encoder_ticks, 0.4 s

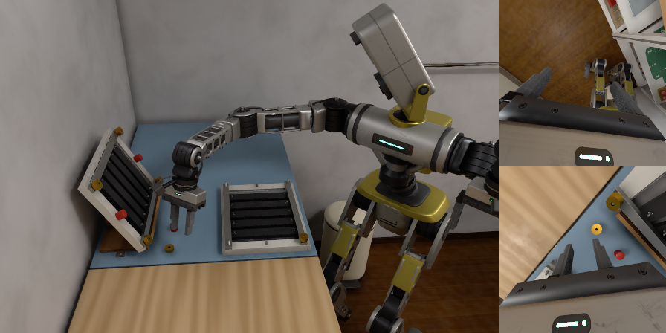R joints 87 43 -79 61 -98 83 5, 611 -340 86, 25 5 -97, 19 -98 0, 36. L joints 125 75 -91 124 117 -111 50, 300 300 222, 0 0 -100, -7 -100 0, 110. Torso joints 326. Base. Camera 1129 361 818, -64 -56 -53, -66 75 0
3042,2542,1154,2737,938,2990,2110,36,3471,2899,1016,3455,3382,779,2620,110,326,0,0,2048

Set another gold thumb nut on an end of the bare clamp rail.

3047,2484,1172,2543,966,2962,1863,36,3471,2898,1016,3455,3382,779,2620,110,326,0,0,2048
